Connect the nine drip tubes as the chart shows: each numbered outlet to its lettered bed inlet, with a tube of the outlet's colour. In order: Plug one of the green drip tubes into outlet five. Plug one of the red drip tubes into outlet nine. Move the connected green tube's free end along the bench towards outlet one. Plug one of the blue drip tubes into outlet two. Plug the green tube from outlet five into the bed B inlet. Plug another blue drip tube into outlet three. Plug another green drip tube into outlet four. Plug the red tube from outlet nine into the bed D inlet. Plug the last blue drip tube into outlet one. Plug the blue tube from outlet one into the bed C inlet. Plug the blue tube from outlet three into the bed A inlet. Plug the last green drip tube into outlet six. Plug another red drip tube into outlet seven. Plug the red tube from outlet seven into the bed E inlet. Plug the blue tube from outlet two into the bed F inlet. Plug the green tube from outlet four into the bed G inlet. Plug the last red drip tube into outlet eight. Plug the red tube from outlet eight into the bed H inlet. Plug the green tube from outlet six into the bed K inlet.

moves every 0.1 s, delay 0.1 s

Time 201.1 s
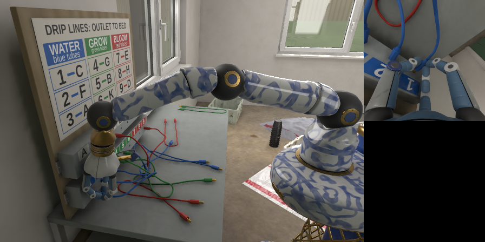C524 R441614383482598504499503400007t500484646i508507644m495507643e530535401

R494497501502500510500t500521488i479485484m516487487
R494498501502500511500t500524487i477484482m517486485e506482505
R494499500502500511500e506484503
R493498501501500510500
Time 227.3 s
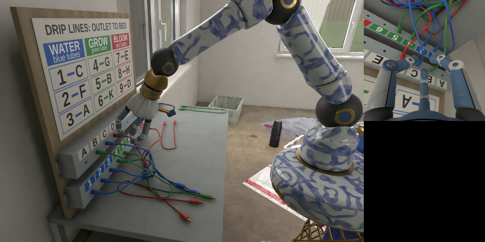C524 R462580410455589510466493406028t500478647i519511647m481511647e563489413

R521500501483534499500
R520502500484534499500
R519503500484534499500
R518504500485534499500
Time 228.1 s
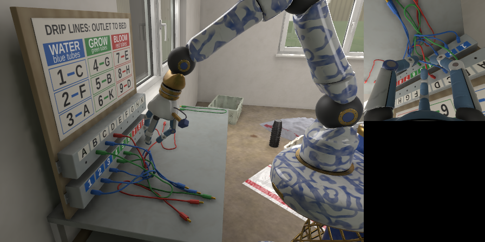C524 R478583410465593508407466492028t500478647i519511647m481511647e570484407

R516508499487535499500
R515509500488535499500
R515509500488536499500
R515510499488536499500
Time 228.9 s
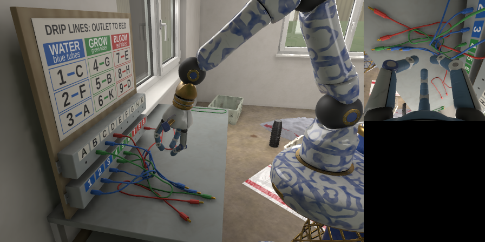C524 R491593409475597507453482586028t500478647i519511647m481511647e572483402

R512519499491537499500
R511520499492535499500
R510521500493532499500
R508520500494526499500
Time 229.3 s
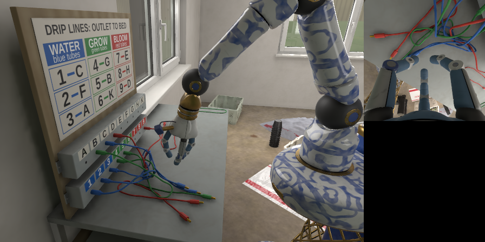C524 R496602409479598506502494600028t500478647i519511647m481511647e568485398

R507518500496519499500
R506519500498511500500
R507525500
R506527500500501500500
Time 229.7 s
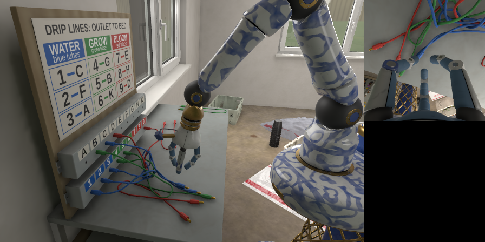C524 R499611409481598506521498598028t500478647i519511647m481511647e564488397

R504522500
R503514500
R501506500
hold
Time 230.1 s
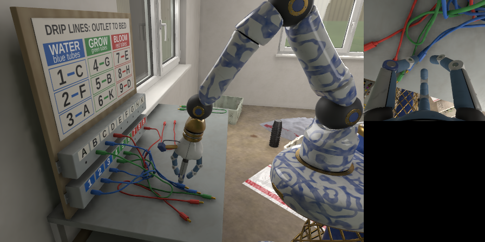C524 R500618409481598506521498598028t500478647i519511647m481511647e560491397

hold
hold
R497508501
R494516502
R493518502
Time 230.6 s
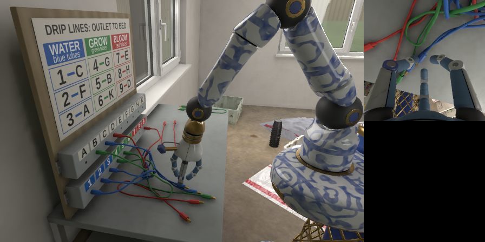C524 R499621409481598506521498598028t500478647i519511647m481511647e557494397

R496515500
R498509500499501500500
hold
R501500501500500500500
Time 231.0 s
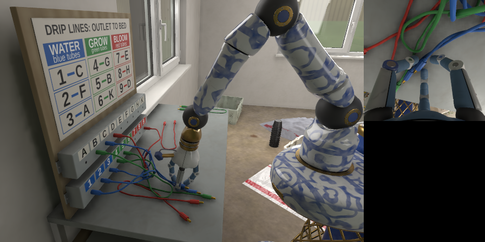C524 R498626409482598506522499597028t500478647i519511647m481511647e554496398

hold
Rt500506500i494497500m505498500
R500500500
Rt500506500m505497500
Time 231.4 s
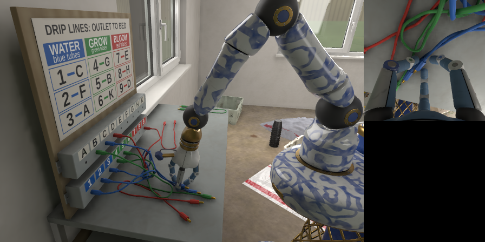C524 R498626409482598506522498598021t500482647i516509647m484510647e554496398

Rt500506500i494496499m505497500
Rt500501499i494496499m503498499
Rt500500499i494496499m500499499
Rt500508497i493495496m507495496
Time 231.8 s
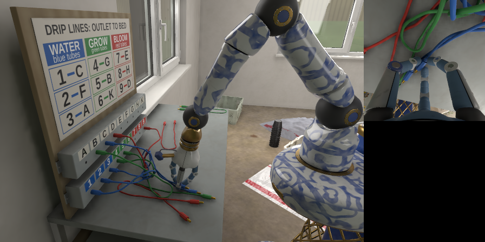C524 R498626409482598506522498598015t500482647i511507648m487508647e554496398

Rt500517493i484490489m517490490
Rt500524488i477486481m525485483
Rt500524487i477485481m523485483
Rt500520489i482487486m517487487
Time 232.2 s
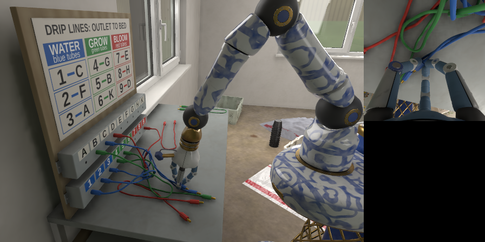C524 R498626409482598506522498598005t500486647i506507644m495507644e554496398

Rt500516491i487489490m512489491
R500498500
R500495500
R501492500
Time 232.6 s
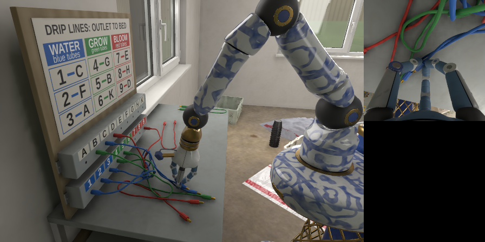C524 R498625409482598506522498598005t500486647i506507645m495507644e554496397

R501490500i486489490
R501490499
R501492499
R501494500
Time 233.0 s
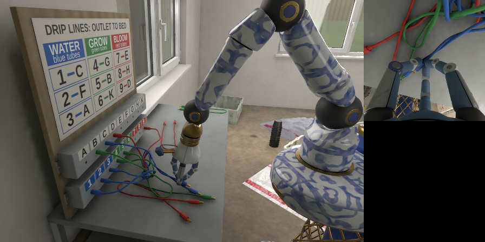C524 R498621409482598506522498598006t500486647i506507645m495507644e557494397

R500497500
hold
hold
hold
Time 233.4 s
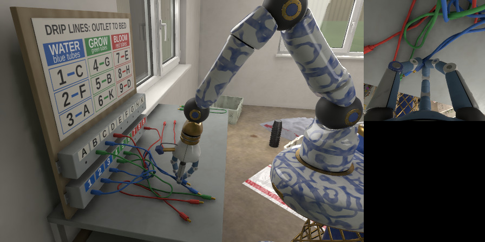C524 R498620409482598506522498598006t500486647i506507645m495507644e557493397

R498496497
R496492493
R495489491
R495488491500499500500
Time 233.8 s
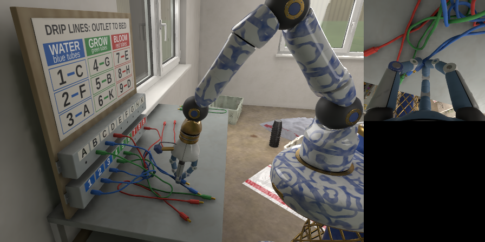C524 R497617407482598506522498598006t500486647i506507645m495507644e559492395

R495489491501493499500t500516492
R495491492502487499500
R496492494503482499500
R496492495503479500500
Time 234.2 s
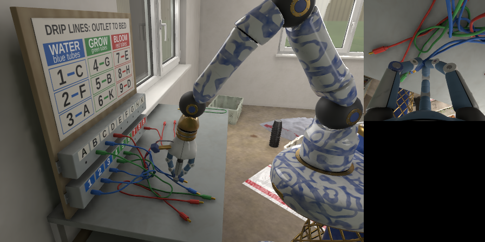C524 R495613403482598505505495600006t500486647i506507645m494507644e560491395

R496491496503477499500
R496491496504475499500
R496491497504473499500
R496491498504472499500
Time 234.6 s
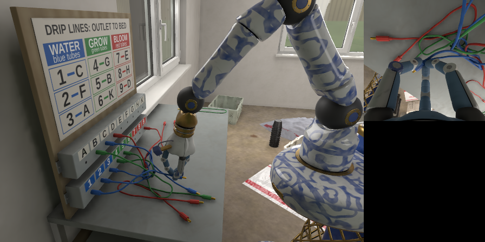C524 R493610402481598504468490594006t500486647i506507645m494507644e562490398

R495490499504470499500
R494490500505468499500
R495490501505467499500
R495491501505467500500
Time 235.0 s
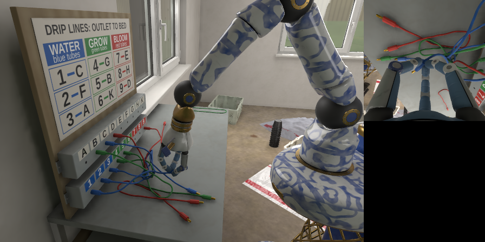C524 R491605402481598503429485569005t500486647i505507644m494507644e563489402

R495491502505466500500t500517491i486488489m514489490
R496491503505466500500
R496491503505466500500t500518490i485487488m515488489
R496492503506466500500t500520488i482486485m517487486
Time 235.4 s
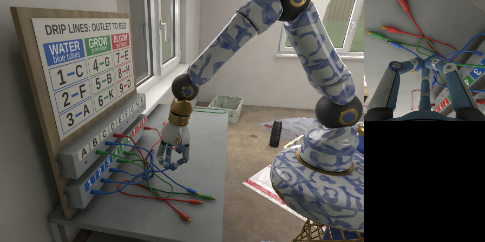C524 R489602403480598501405481524005t500486647i505507644m494507644e564488408

R495492503506467500500t500522487i480485483m519485484e500501515
R495492503505467500500
R495492503505466500500
R495492502505466500500
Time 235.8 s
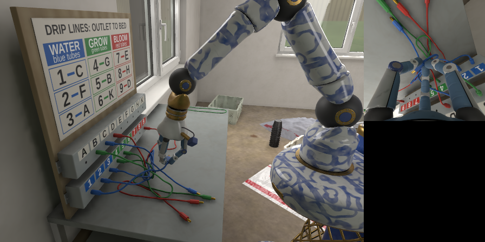C524 R487598404480598500405481474005t500487646i505507644m494507644e564489414

R496491501506466501500
R495491501506466501500
R495491501506466501500
R494491501505467501500
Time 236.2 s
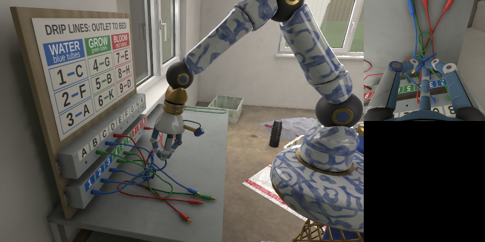C524 R485595404480598499431485430005t500487646i505507644m494507644e564489418

R494491500505467501500
R494491498506466501500
R494491496506466501500
R493490495505467502500
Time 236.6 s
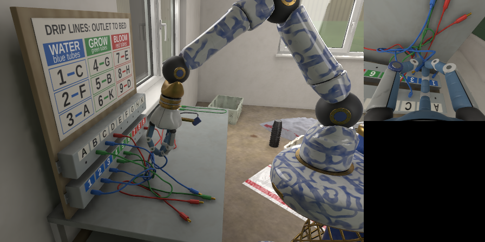C524 R482591404480598497473492404005t500487646i505507644m494507644e564490422

R493490495505466502500
R492490494506467502500
R492490493505470502500
R493490493504476501500
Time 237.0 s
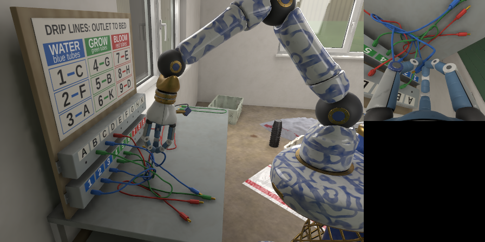C524 R479586401479598495521500402005t500487646i505507644m494507644e563492425

R496494496502486501500
R498498499
hold
R500499500500500500500
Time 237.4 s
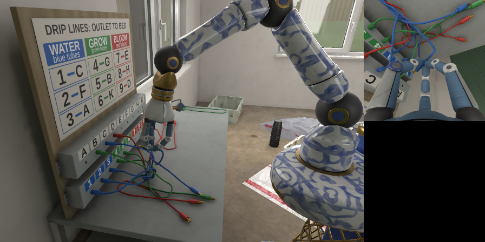C524 R478585400479598495533502406005t500487646i505507644m494507644e562493426

hold
hold
R497499497500499500500
R494499493501497500500
R492499491501496499500
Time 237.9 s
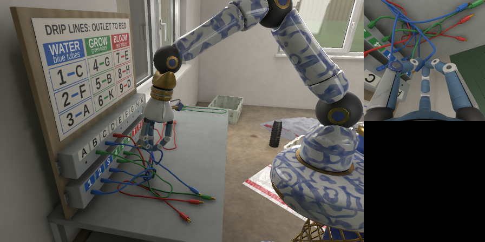C524 R476584399479598495535503406005t500487646i505507644m494507644e561493426

R492499490500495499500
R490498490500494500500
R490498489501492500500t500519489i483486486m517487487
R489498488501491500500t500516492i487489490m513489491
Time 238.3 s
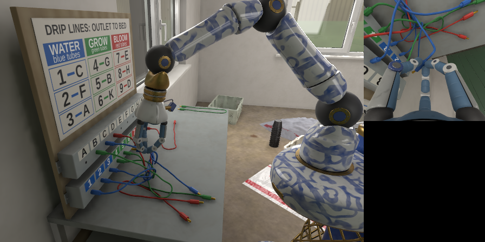C524 R472584394481598494544503410005t500486646i505507644m494507644e557497425

R489498488501491500500
R489497487500490500500
R488497487500489499500
R487497486501488499500t500517491i486488489m514488489
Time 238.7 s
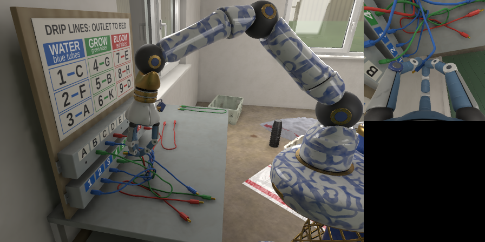C524 R467583389483598492557503418005t500486647i505507645m494507644e551501423

R486498485501488500500t500519489i483487486m516487487
R485497483501488500500t500521488i481486484m518486485
R485497483500488500500t500522487i480485483m519485484
R485497484500490500500
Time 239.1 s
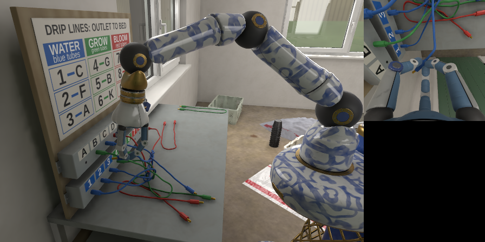C524 R461582382485598490571504430005t500486647i505506644m494507644e544508419

R488497487500493501500
R493498492
hold
R500500500500500500500
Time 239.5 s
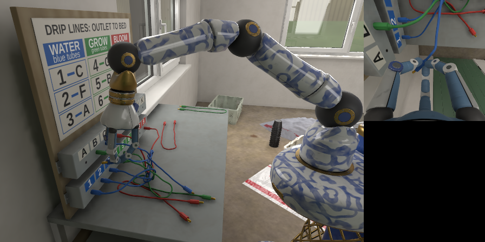C524 R458581379485598490575504434005t500486646i505506644m494507644e541511416

hold
R500500500500501500500
R497501501500505500500
R494504502500509499500
R493506502500513498500
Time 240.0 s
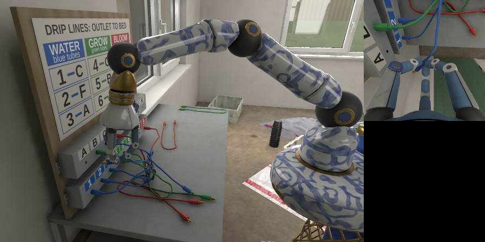C524 R457582379485598490572504431005t500486646i505506644m494507644e541512415

R493506502500515498500
R493506503500518498500
R492506503500520499500
R492506503501522499500
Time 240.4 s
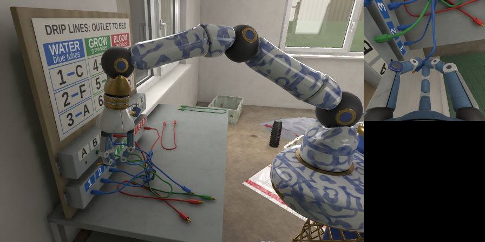C524 R454585380486599494553502415005t500486646i505506644m494507644e538516411

R492506503501523499500
R490507503501524499500
R489507503500524499500
R489506502500522500500
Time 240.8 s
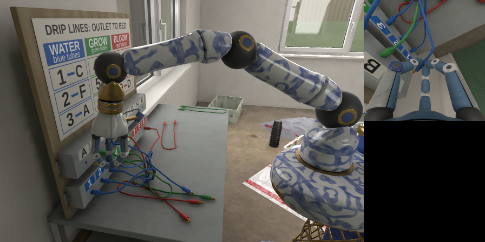C524 R450588382487599499521502402005t500486646i505506644m494507644e535521406

R489504502501518500500
R493502501501510500500
hold
hold
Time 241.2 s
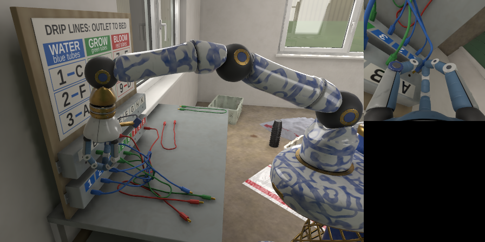C524 R446589383487599503500503400005t500486646i505506644m494507644e533526402

R500499500
hold
hold
R496498500499501499500
R493497501499502498500
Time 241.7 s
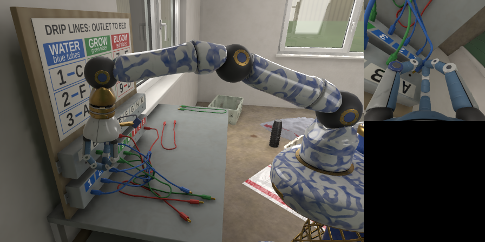C524 R446589383487599503500503400005t500486646i505506644m494507644e532527401

R493498501
R494499501
R494500501e492534479
R496503500e494541475
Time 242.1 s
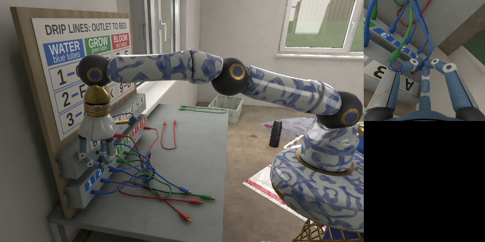C524 R443588384489599502498502400005t500486646i505506644m494507644e529539395

R497501499500500501500e498517489
R498499501500501501500e502490508
Re503485509
R499499500
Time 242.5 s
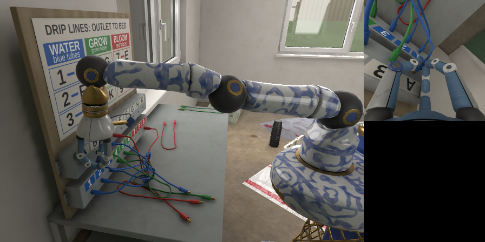C524 R442589384488599502498502400005t500487646i505506644m495507644e529541394

hold
hold
R498498500500500502500t500523487i479485482m520484483e501487508
R497497500501500504500t500524486i478484481m521484482e503476514
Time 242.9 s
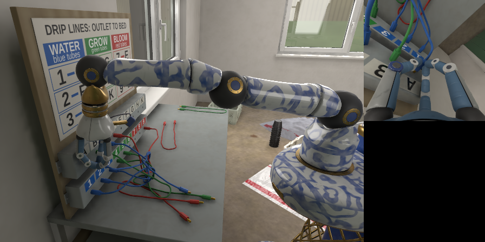C524 R442589384488599502498502400005t500487646i506506645m495507644e529539395

R495496501501500507500e506469517
R494496500501500509500e509466518
R495497500502500510500e511466517
R495498501502500511500
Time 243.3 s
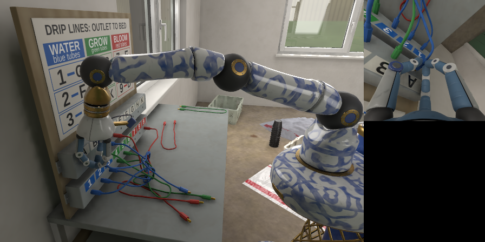C524 R441588384479598505497504400005t500487646i506506645m495507644e533526402

R494499500501500511500
R494500501501500510500t500520489i480486484m516486486
Rt500515492i483488488m511489490
Rt500510495i487491492m505492495
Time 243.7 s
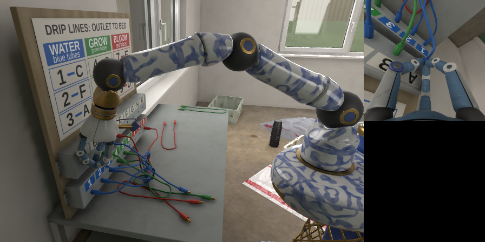C524 R440587384467594507496506400002t500489645i509506646m498505643e537517405

Rt500504498i491494495m499498500
Rt500502499i494495496m496500502
hold
R499503500t500499500i496497497m495501502
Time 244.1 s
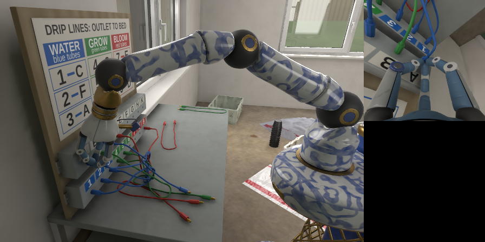C524 R440586384466594507496506400002t500490645i511506647m497503642e537517405

R501503500t500495501i501500499m491504503
R501503500t500493502i504502500m489505504
R502503500501499501500t500492502i506503501m491505503
R506503500504494504500t500494502
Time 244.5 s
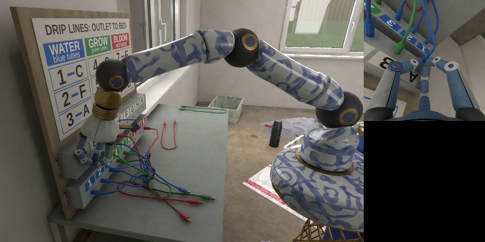C524 R440587384466594507497506400012t500485646i512507646m488507645e537516405

R511502500507489507500t500496501i504502501
R515500500508486509500
R514501500508487509500t500501500i501500500
R509501501505492505500
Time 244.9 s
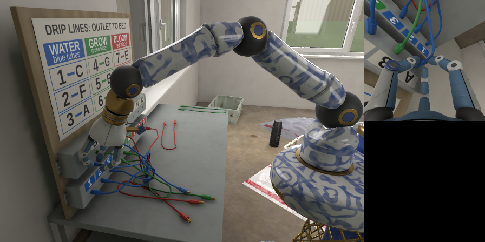C524 R444588384454588510512517402022t500480647i516510647m485509646e545505406

hold
Ri501499500
R501499500500500500500
hold
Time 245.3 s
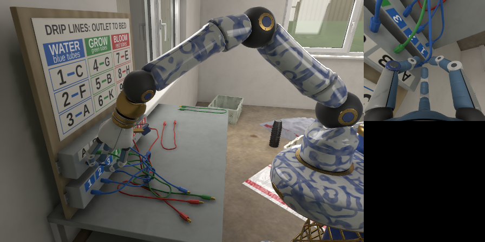C524 R445588384451587510516520403020t500482647i515510646m485509646e546504406

Ri501498500
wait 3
R498502501t500506499i497497500m504497500
R497503501i496497500
R498502500t500506500m504497500
